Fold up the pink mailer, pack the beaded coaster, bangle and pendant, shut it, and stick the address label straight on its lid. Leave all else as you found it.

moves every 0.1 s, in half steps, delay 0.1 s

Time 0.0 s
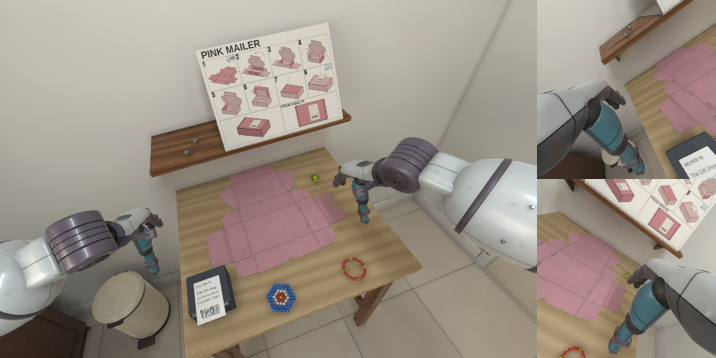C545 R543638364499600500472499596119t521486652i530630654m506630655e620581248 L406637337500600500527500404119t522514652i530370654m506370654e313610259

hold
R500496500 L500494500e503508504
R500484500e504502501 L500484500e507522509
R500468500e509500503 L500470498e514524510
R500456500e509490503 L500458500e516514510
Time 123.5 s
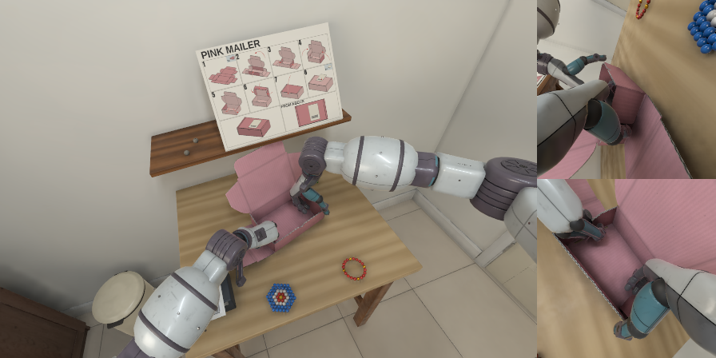C545 R520676385541588476432547557077t521510653i530607655m506608655e619611341 L472685369478579557408502461000t517451652i525434655m506435654e397643236

R490524512520512521500i500501500e544514483
R487518518515508516500
R487512522510506511500
R498508523505508505500
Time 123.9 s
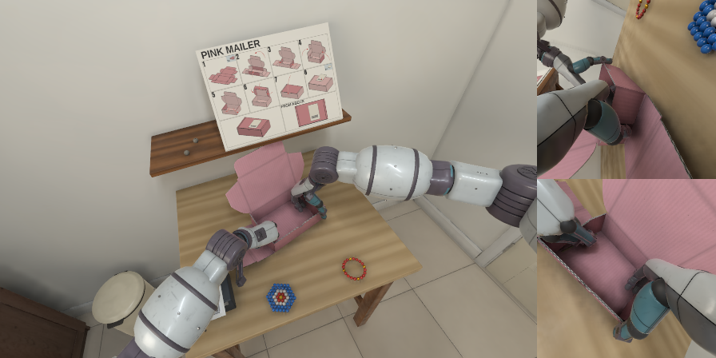C545 R518680388526595485432529567082t521506653i530608655m506610655e628614338 L472685369478579557408502461000t517451652i525434655m506435654e397643236

R509504521502508500500
R513498518499506494500t500502501m499500500
R511494517492500487500t500503501m499499500
R508490511481496481500m499498499
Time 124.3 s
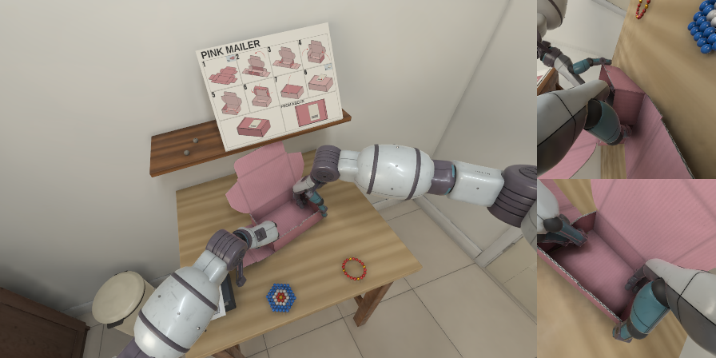C545 R520679390527595484435530570083t522506653i530608655m507611655e629615338 L472685369478579557408502461000t517451652i525434655m506435654e397643236

R507488509474494478500t499500500i500499500
R507488505472492474500t499499500m499495500
R507492503471490472500i500497500m499495500
R506492501471488472500m498492500
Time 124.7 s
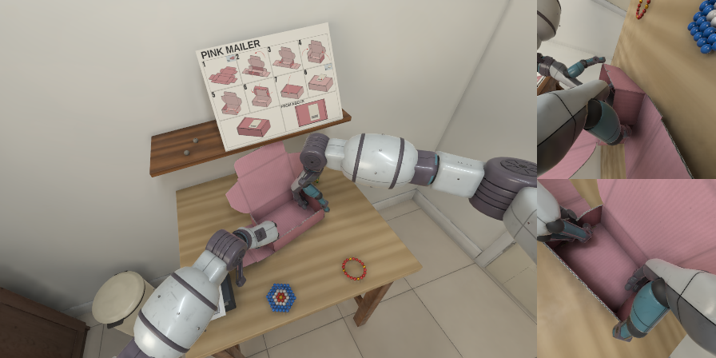C545 R521675389542586471437551558084t521506654i530607655m508615654e619611341 L472685369478579557408503461000t517451652i525434655m506435654e397643236

R503496504476488473500t500498500i500495500m498489500
R498498512485488480500i500496500m498488500
R493500519492488487500i500495500m498488500e455484509
R492502524497490492500t500498500i500495500m498488500e467484507
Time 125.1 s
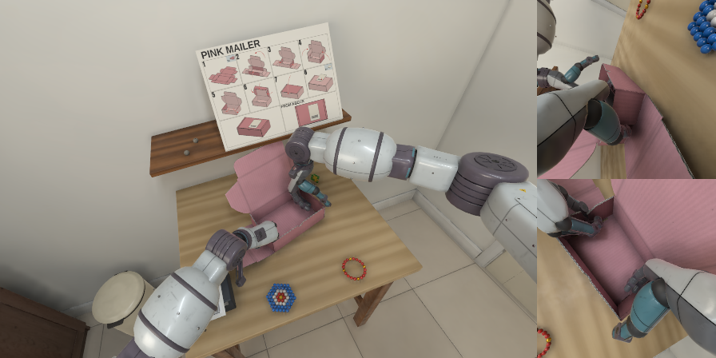C545 R522673389557574464440567544081t521505654i530602655m508611655e606609344 L472685369478579557408503461000t517451652i525434655m506435654e397643236

R490502526502494498500i500495500m498488500
R492502526507498505500t500501500i500499500m498500500
R494504523509500507500t500511500i500495500m498499499
R499504516507502503500t501522499i500488498m498496498
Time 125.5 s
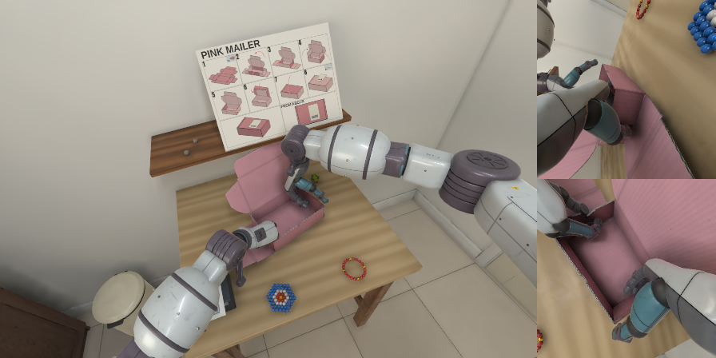C545 R520673393557575468437566541076t521504654i530598655m508605655e602607345 L472685369478579557408503461000t517451652i525434655m506435654e397643236

Rt502531497i499481497m498490498
Rt502528496i499484497m498486498
Rt501520496i500488498m498483498
R502508510t500508498i500493499
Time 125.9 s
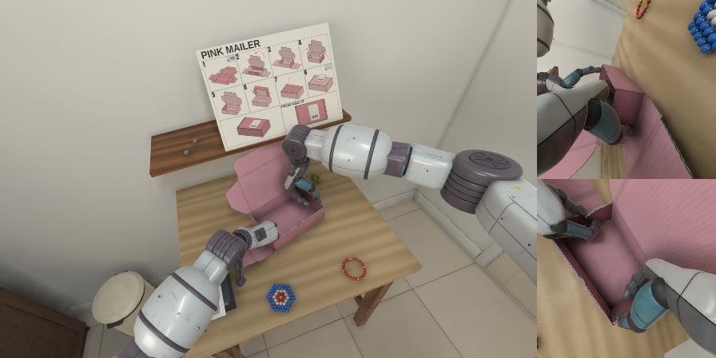C545 R519673393556577469436564542037t523532652i529578652m508601654e603607345 L472685369478579557408503461000t517451652i525434655m506435654e397643236

R504518510t499498500i500500501m498489499
R506524511t499490502i500507503m498493500
R507530509t499487502i500510503m498496500
R511530508
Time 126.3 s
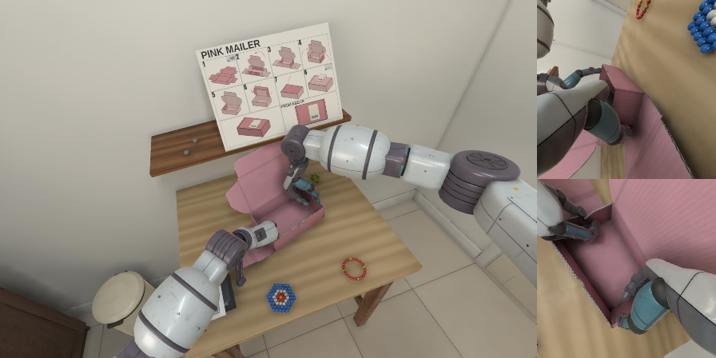C545 R518673394556577469436564542039t522527653i529579653m508594654e602607345 L472685369478579557408503461000t517451652i525434655m506435654e397643237

hold
Rt498497500
Ri500501500
Rt498500500i500498500m498498501
R514520510
R516526510
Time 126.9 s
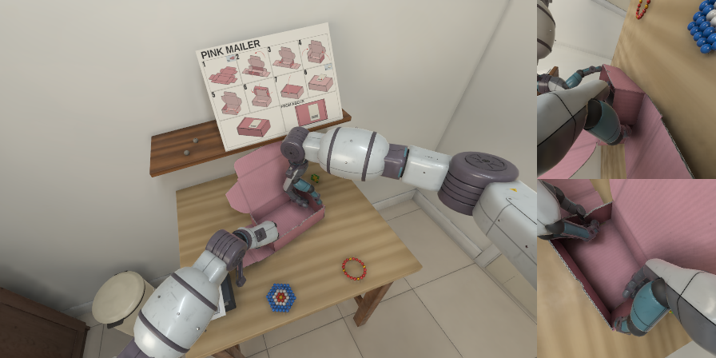C545 R518675394556577469436564543048t523520653i529584654m507593654e601608345 L472685369478579557408503461000t517451652i525434655m506435654e397643237

R516532510
R518536509
R520538509
hold
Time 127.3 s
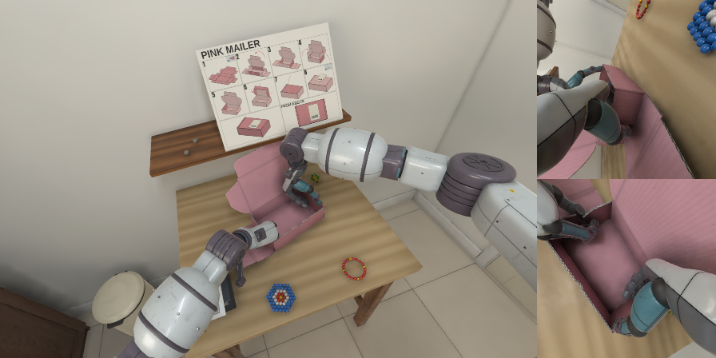C545 R517675394557576469437564543049t523517653i529582654m507590654e600609345 L472685369478579557408503461000t517451652i525433655m506434654e397643237

hold
R522542511
R524546510
R526552512
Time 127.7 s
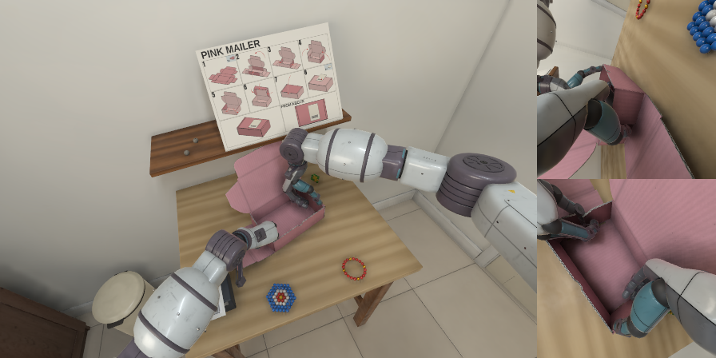C545 R517676394557577470436564543050t523515653i529582654m507589654e600609345 L472685369478579557408503461000t517451652i525433655m506434654e397643237

R526556512i500501500
R526556512
L492554501
hold
